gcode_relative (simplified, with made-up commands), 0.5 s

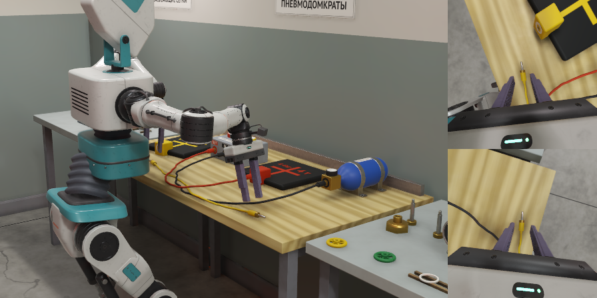R 326 -436 67, 6 -25 -97, -98 -21 0, 44. L 302 251 66, 4 26 -97, 99 -13 0, 44. Base. Camera -712 -2010 708, 49 83 -25, 86 -51 0

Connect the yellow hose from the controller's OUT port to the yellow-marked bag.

T1 G91 G1 X0.2 Y7.6 Z-30.4 A-0.1 B0.0 C6.4 S36.2
T2 G91 G1 X0.8 Y-0.5 Z-30.5 A0.0 B0.0 C0.6 S35.7
